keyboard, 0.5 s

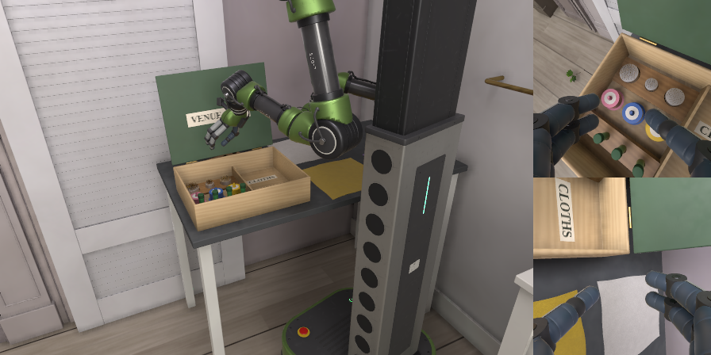R 84 536 1379, -51 72 48, -32 -67 67, 46, tips 0 -32 146, 12 31 146, -12 31 147. L -180 500 1212, -56 82 11, 58 29 76, 45, tips 0 32 146, 12 -31 147, -12 -31 147. Base. Camera 715, -2 46 89, 100 4 0

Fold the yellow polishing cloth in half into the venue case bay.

R> d38 f8 w15 k10 e18 j2 L> d100 f13 w24 k1 e5 l11 x1
